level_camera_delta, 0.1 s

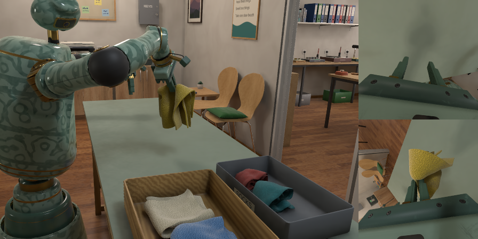R -18 204 1130, 26 80 54, -20 60 -78, 8. L -250 339 1717, 13 91 -39, 29 -41 -87, 50. Base. Camera 469, 1 28 96, 100 -2 0

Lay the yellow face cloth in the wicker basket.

R519496461499512501497 L500500500 B500500500
